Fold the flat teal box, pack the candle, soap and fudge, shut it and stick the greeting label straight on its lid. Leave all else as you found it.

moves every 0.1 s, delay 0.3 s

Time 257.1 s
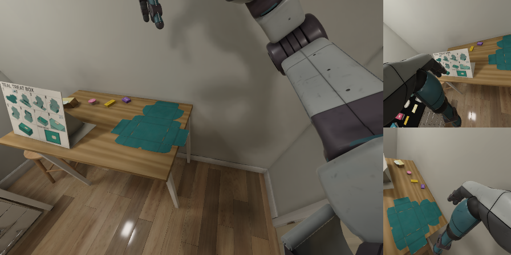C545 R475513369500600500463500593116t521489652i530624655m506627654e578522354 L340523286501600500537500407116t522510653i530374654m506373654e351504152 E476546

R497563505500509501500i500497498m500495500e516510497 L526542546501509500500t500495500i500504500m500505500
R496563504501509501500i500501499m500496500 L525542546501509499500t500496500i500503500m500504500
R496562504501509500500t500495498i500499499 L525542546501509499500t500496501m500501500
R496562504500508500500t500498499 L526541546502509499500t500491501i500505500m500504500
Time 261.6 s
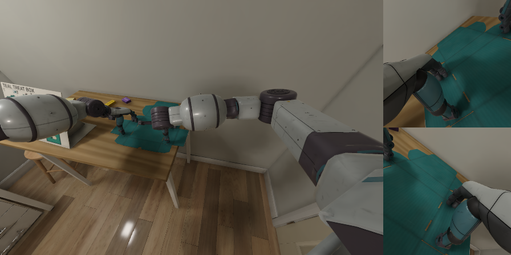C545 R471637377501600501512499599092t523501653i530614655m505614654e581570349 L402638391500600501469501405091t519496654i530386655m506384655e362538267 E476546

R501504507500487500500t498503500m501503501 L497506476500487500500t501494500i500505500m500505499
R500504508500487500500t498503500m500504500e512492499 L498506478500488500500t502491500i500508500m500506499
R499504509500487500500t498503500 L499506478500488499500t502508499i500498500m499499500
R499504509500488500500m500504500 L499506478501488499500t504514499
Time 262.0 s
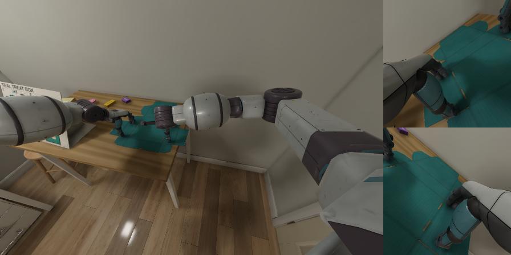C545 R471637379501600502497498600092t522500653i530614655m506611655e586568349 L401638383500600501483501401084t519492654i530388655m506386655e359531263 E476546

R499504508500488500500t499504500 L500506477501487500500t504517499m500497500
R498504508500488500500 L501506477500487500500t504515499m500498500
R498504508500487501500 L501505478500488500500t503512499e491506484
R497504508500488501500t501504501 L502505478500488500500e494500489
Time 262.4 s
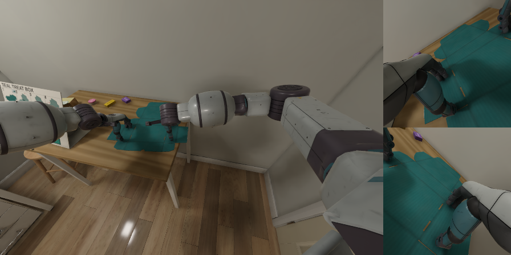C545 R471637382501600502480498598094t520500653i530614655m506615655e590565348 L401638374500600502500502400088t521495653i530386655m506387654e355532255 E476546

R497504508500488500500 L502505478500488500500m500498501e495498490
R495504508500488500500t502505501 L503505478500488500500e496496492
R495504508500488500500 L503505478500488500500t500504499m500498500e499493497
R495504506500490501500m500501500 L503505481499489499500m500498500
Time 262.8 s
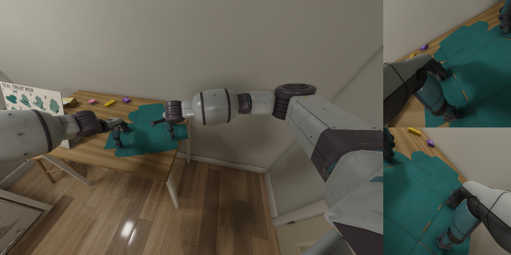C545 R470637385500600502464498593094t520500653i530614655m506614655e592563348 L401638366499600502516502401095t523501653i530386655m506387654e352532251 E476546

R497504505500492501500t502505501 L503505485499492499500t500503500
R498504504 L501505491499495500500t500502500
Rt501505500 L500505495
Rt501503500i500499500m500501500 Lt500502499
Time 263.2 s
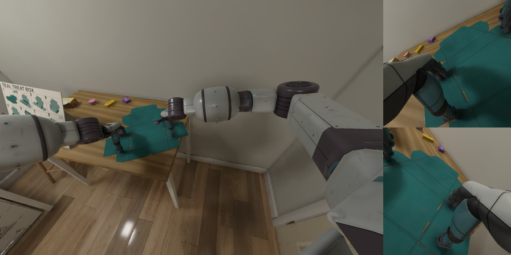C545 R468637387500600502451498587093t521501653i530614655m506615655e593562348 L403638359500600502530502405095t522501653i530386655m506385654e351530249 E476546

Rt500505500i500497500m500499500
Rt500507501i500495501m500498500 Lt499502500
R500496501t500505501i500498501 L499497499t499501500m500501500
R500483501t500504500i500499500 L499483499
R500469500t500500499i500502500m499500500e504484502 L499469500t499499500
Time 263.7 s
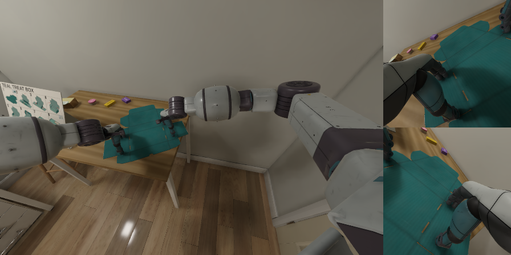C545 R468637387500600501450499587091t521501653i530611655m506614655e594562348 L403638358499600502532502405095t522500653i530386655m506384654e351530249 E476546

R500461500t500496499i500504499m500502500e503479503 L500462499t500498500m500501500
R500469499500499500500 L501470498t500497500
R500485500
L500498501
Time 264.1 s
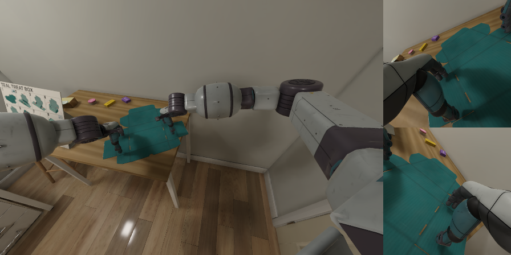C545 R468627387499600502450498587088t522504653i530612655m506613655e595556348 L403628358500600502532502405094t521500653i530386655m506385654e351524246 E476546

R499502501
hold
hold
L500485498
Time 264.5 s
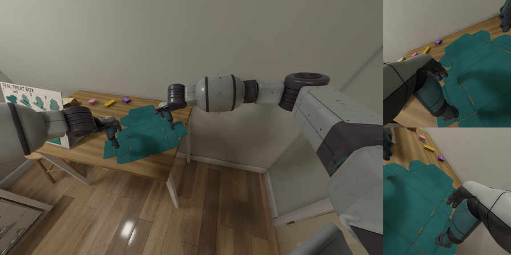C545 R468623387499600502449498586092t521502653i530614654m506614655e595555348 L403624357500600501532502405092t521498653i530386655m506386654e351522245 E476546

R500500500 L498471494500502500500
L493463479500506500500
L489467460500510500500
L485469448500512500500e481490435
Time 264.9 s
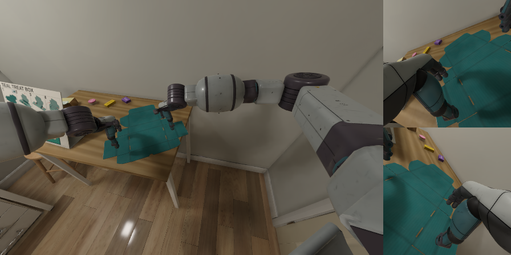C545 R468623387499600502449498586092t521502653i530614654m506614655e595555348 L403621357500600502532502405092t521498653i530386655m506386654e350518243 E476546

L484470445499513500500e482495429
L484473445499514499500e486499427
L484473446499514499500e491500427
L484474446499514499500e494506424
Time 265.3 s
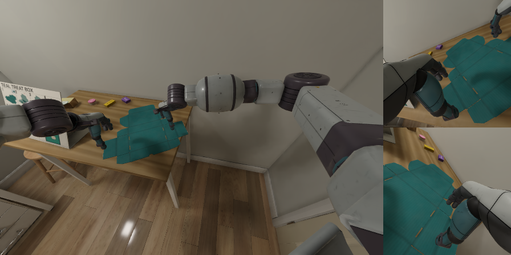C545 R468623387499600502449498586092t521502653i530614654m506614655e596555348 L398606339499600502517502401092t521498653i530386655m506386654e343514220 E476546

L484473446499514500500e498515426
L484473446499514500500
L484472446499514500500
L484473446498514499500
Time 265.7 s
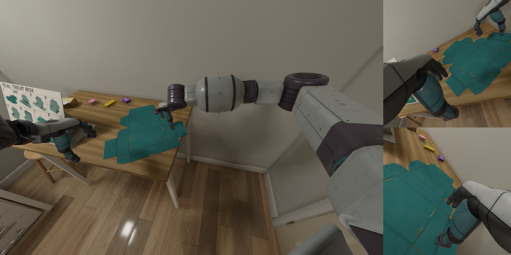C545 R468624387499600502449498586092t521502653i530614654m506614655e595555348 L392597320500600502500502400092t521498653i530386655m506386654e340516189 E476546

L484473446498515499500
L484473446498515500500
L484473446499514500500
L484472446499514500500
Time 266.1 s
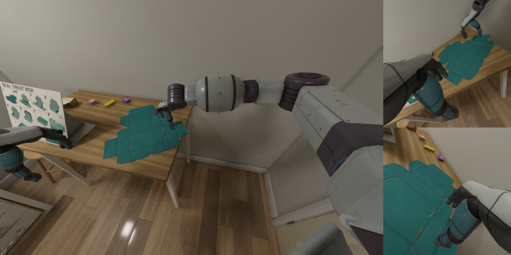C545 R468623387499600502449498586092t521502653i530614654m506614655e595555348 L386585298500600502481501402092t521498653i530386655m506386654e343529161 E476546

L484473447498514500500e518536465
L485477454498512500500e515526476
L488482465498509500500
L493490480498505500500
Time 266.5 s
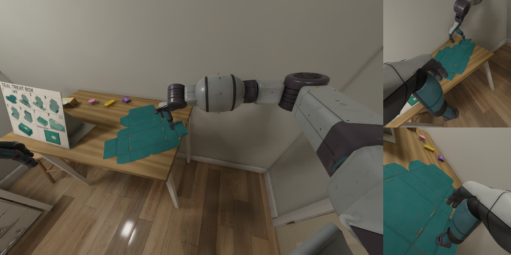C545 R468623387499600502449498586092t521502653i530614654m506614655e595555348 L379573274500600502459502409092t521498653i530386655m506386654e351547143 E476546

hold
L499500499
hold
hold
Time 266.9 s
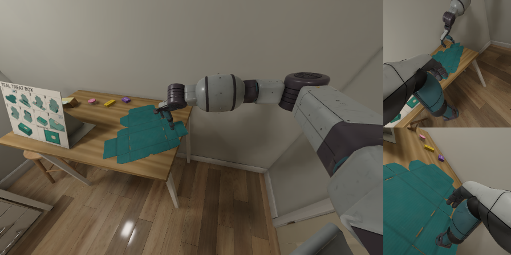C545 R468623387499600502449498586092t521502653i530614654m506614655e596555348 L376567264500600501452501412092t521498653i530386655m506386654e354552138 E476546

hold
Le500504502
Le500510504
Le499513507
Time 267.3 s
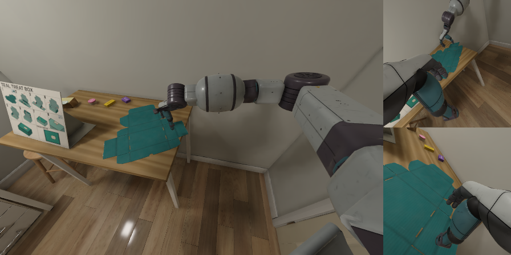C545 R468623387499600502449498586092t521502653i530614654m506614655e595555348 L375568264500600500452500412092t521498653i530386655m506386654e354552138 E476546

Le499513507
Le500513505
Le500512506
Le500513506
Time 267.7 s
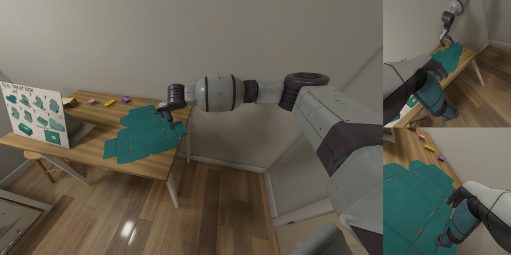C545 R468623387500600501449498586092t521502653i530614654m506614655e595555348 L376568264500600500452500412092t521498653i530386655m506386654e354556140 E476546

Le500515507
Le500515508
Le500516509
Le500517510
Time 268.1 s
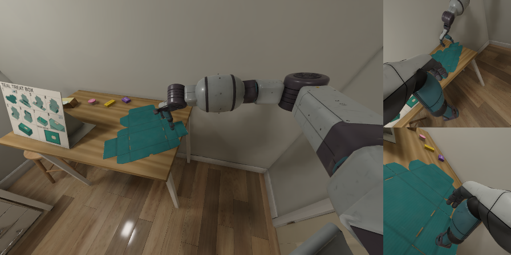C545 R468623387499600502449498586092t521502653i530614654m506614655e595555348 L375568264500600500452500412092t521498653i530386655m506386654e354562142 E476546

L499499500e500516511
Le501518511
Le501519512
Le501519513
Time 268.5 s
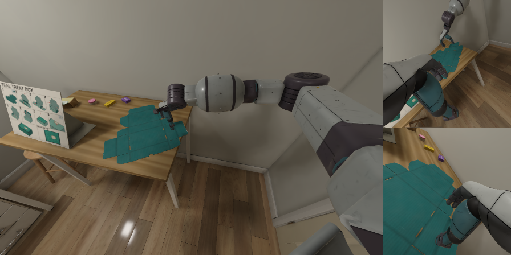C545 R468623387499600502449498586092t521502653i530614654m506614655e595555348 L375568264500600500452500412092t521498653i530386655m506386654e354569146 E476546

Le502520514
Le501514512
hold
hold
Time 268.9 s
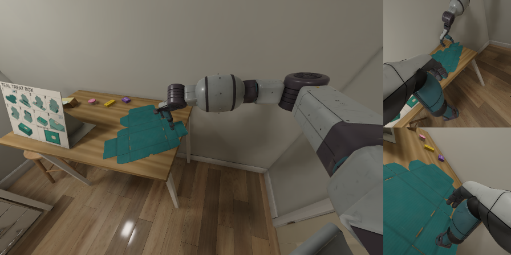C545 R468623387499600502449498586092t521502653i530614654m506614655e595555348 L375568264500600500452500412092t521498653i530386655m506386654e354577151 E476546

hold
hold
hold
Re501506498
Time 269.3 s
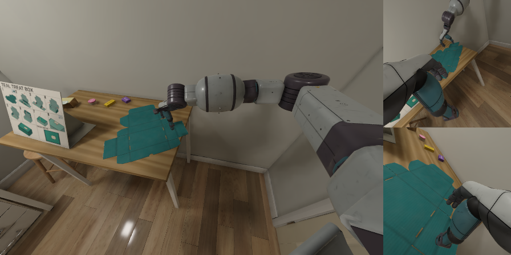C545 R468623387499600502449498586092t521502653i530614654m506614655e595555348 L375568264500600500452500412092t521498653i530386655m506386654e354578153 E476546

Re501519496
Re502529493
Re501534492
Re500533491
R500501499e498534490
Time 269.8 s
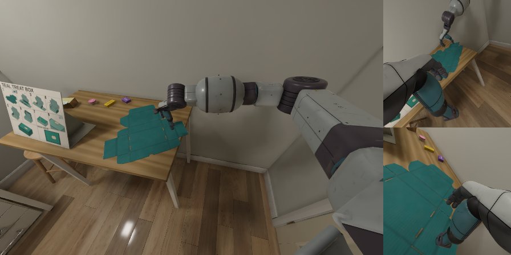C545 R468623387499600502449498586092t521502653i530614654m506614655e596561347 L375568264500600500452500412092t521498653i530386655m506386654e355579152 E476546

Re497534489
Re496533489
R500501500e495534488
Re493534488
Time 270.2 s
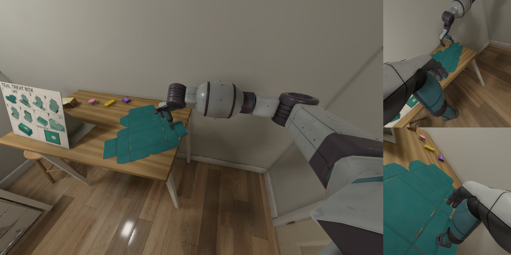C545 R468623387499600502449498586092t521502653i530614654m506614655e595575343 L375568264500600500452500412092t521498653i530386655m506386654e355579153 E476546

Re492534486
Re490534486
Re488534485
Re487535484
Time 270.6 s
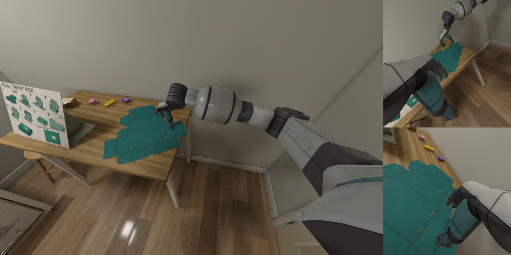C545 R468623387499600501449498586092t521502653i530614654m506614655e593588338 L375568264500600500452500412092t521498653i530386655m506386654e355579152 E476546

Re485534483
R500500500500500500500e483533482
Re481533481
Re479532480
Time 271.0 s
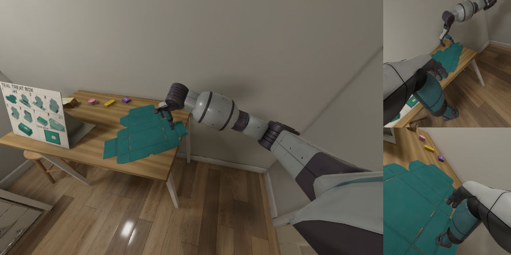C545 R468623387499600502449498586092t521502653i530614654m506614655e588602331 L375568264500600500452500412092t521498653i530386655m506386654e354578152 E476546

Re477532479
Re475530479
Re476527480
R500500500
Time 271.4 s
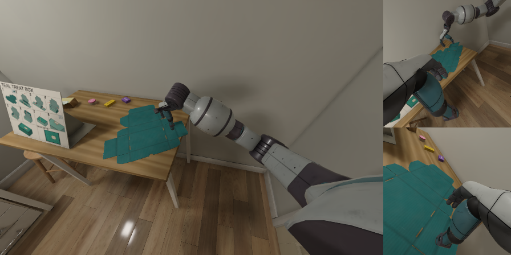C545 R468623387499600501449498586092t522502653i530614654m506614655e580615324 L375568264500600500452500412092t521498653i530386655m506386654e354579152 E476546

hold
hold
hold
hold
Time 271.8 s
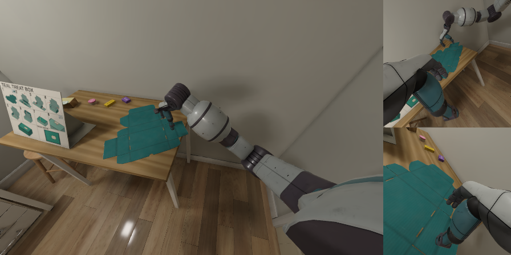C545 R468623387499600502449498586092t522502653i530614654m506614655e574621319 L375568264500600500452500412092t521498653i530386655m506386654e355578153 E476546

hold
Lt500502501i499497500m500507499
Lt500507501i496492500m500532489
Lt500511500i494488499m501550468
Lt500512499i493489498m502546449
Lt500508498m502524456
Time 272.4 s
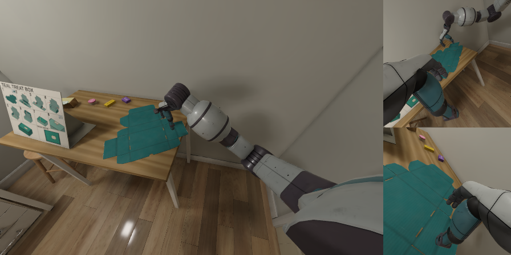C545 R468623387499600502449498586092t522502653i530614654m506614655e573621319 L375568264500600500452500412089t521503654i527379655m506408648e354579152 E476546

Lt500504499m501509474
Lm501503489
hold
hold
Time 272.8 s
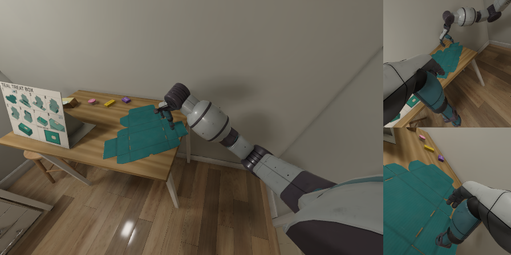C545 R468623387499600502449498586092t522502653i530614654m506614655e573621319 L375568264500600500452500412084t521513652i522372653m508444598e355579152 E476546

hold
Rt500497501i499503501m500487497
Rt500492500i496509500m500465484
Rt500488499i493511499m501446458
Rt500488498i493509498m502459450
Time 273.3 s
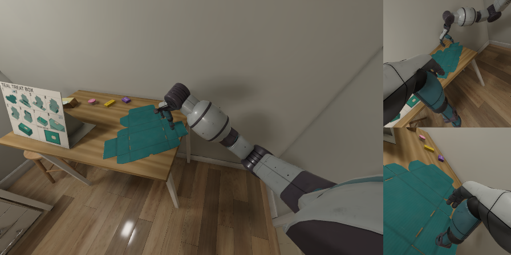C545 R468623387499600502449498586092t521502653i530615654m506614654e573621319 L375568264500600500452500412084t521514652i521372653m509446593e354579152 E476546

Rt500492499i496506499m502479459
hold
Rm501498492
Rm500499497
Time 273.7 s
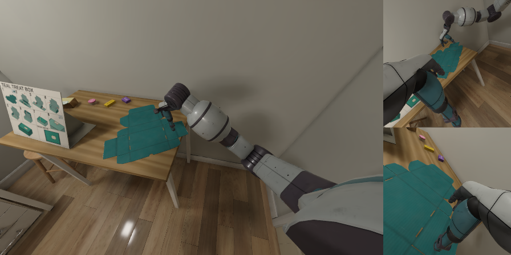C545 R468623387499600502449498586084t521488652i522627653m507558607e573621319 L375568264500600500452500412084t521514652i521372653m509446593e354579152 E476546

R499501498t500502501i500498501 L501502505500501500500t500498501i500503501
R497501494500501500500t500506501i500495501 L504507518500503500500t500494501i500506501
R494501490501501500500t500509501i500491501 L506510528500505500500t500491501i500509501
R493501489501501501500t500511501i499490501 L507511531500506500500t500489501i500510500
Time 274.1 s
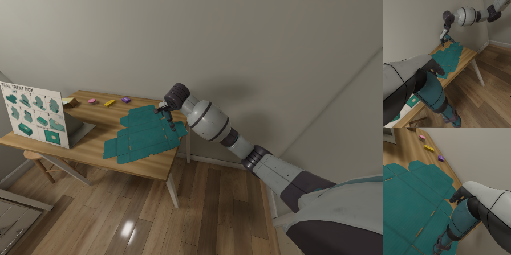C545 R468623387499600502449498586084t521487652i522628653m508554593e573621319 L376568265500600500451500413084t521513652i521373654m509446593e354578153 E476546

R494501489501501501500t500511500i500490500 L506511529500506500500t500489501i500510500
R495501490t500507500i500490500 L507511528501506500500i500510500e487462509
R495501490500501500500i500490500 L506510526501505500500i500510500e489464510
R496501492500501500500t500502498i500490496 L505508523501504499500t500499498i500505500e492482514
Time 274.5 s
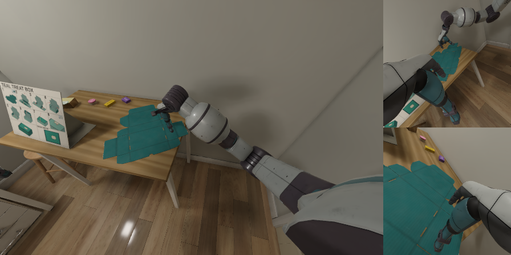C545 R466624383499600503451497587066t521499655i521616655m508554593e572623317 L378572276500600499445499417065t521501655i522386655m509446593e349564155 E476546

R496500494t500505500i501490491 L503506519501503499500t500495499i500504499e495506519
R497502494t500509500i502490486 L503507518501503499500t500492499e498529525
R496501494500501500500t500509498i502491485 L503506517501503500500t500498500i500504500m500500499e500535529
R496499495501501500500t501510492i502491490 L503505517501503501500t501489500i501513499m500500497
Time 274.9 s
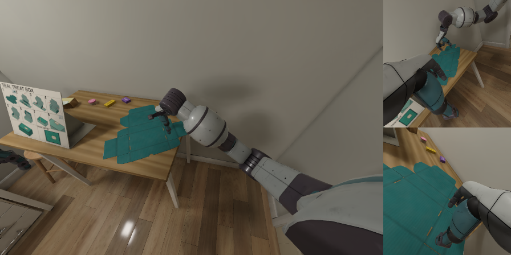C545 R464624380499600503452496587055t522503653i522603652m508554593e571625316 L380576284500600499440499420056t521497654i522395655m509446593e345556162 E476546

R497501494t502511484i501497495 L504506516500503501500t500498500i500499500m499500500
R497499494t502510483i501497499 L504505518500503500500t500497500i500499500
R494501489501501501500t501509488i501496500 L507511531500506500500t499502499i499492500m500500501
R491502484501502501500t500506495i500496500 L509518547500509500500
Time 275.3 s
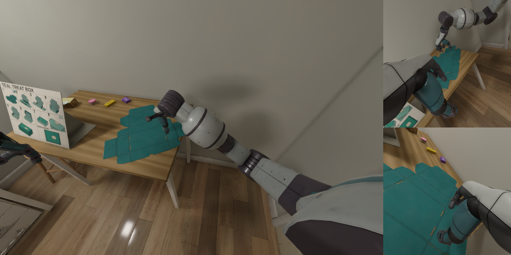C545 R462624377499600504453496588036t523516648i525590636m508554593e570625315 L381578291500600500437500422042t522487653i522404654m509446591e345567172 E476546

R489503480501502501500t500502501i500496499m500500499 L512522558500511500500
R488502480501502501500t500496501i500499500m500500499 L512521560501511501500
R488502479501502501500t500499499m501500500 L513521559501511501500
R489501479501502501500t500502498m500500501 L513520558501511501500
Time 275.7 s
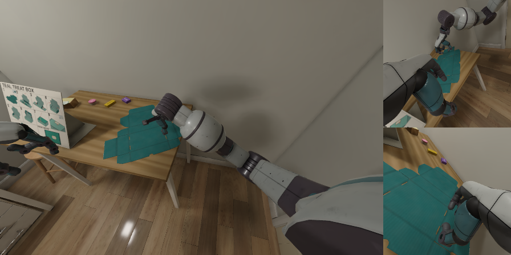C545 R459625372498600506454494589023t524527634i525586635m508554593e568627313 L385585308501600499428500430047t521488652i521396654m508446593e347580195 E476546

R489501479501502501500i500501500 L513521558501511500500
R488502479502502500500t500504500 L512521559501510501500
R488503480502502500500t501506499i501495498m500500498 L512522559501510501500
R488503479501502501500t500501500i499500500m500500499 L512522559501511501500
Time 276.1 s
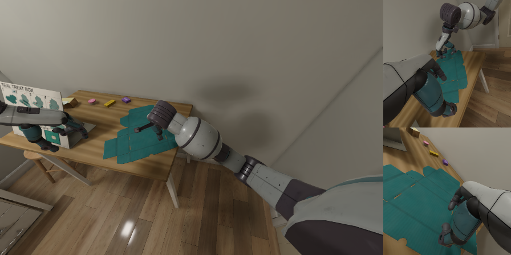C545 R455625364497600507457492590023t524527633i525585635m509554593e564631310 L390592329500600499419500441047t521488652i521396654m508446593e354588222 E476546

R489502479501502501500t500501500i500501501 L512525557501511500500
R489502479501502501500t500499500m500500501 L511528554501510501500
R489502479501502500500i500501500 L508531542501507501500
R489503479501502500500 L505533529501505501500
